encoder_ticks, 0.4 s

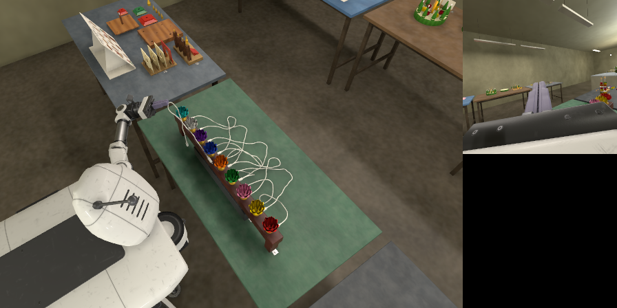R joints -98 90 96 39 -23 98 83, 541 560 1205, 75 -58 33, -64 -76 13, 1. Torso joints 678. Base. Camera 213 -451 2248, 32 47 -82, 81 -58 -2
928,3069,3138,2492,1783,3165,2997,1,678,0,0,2048

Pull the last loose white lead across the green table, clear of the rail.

929,3069,3134,2492,1781,3164,2997,0,678,0,0,2048
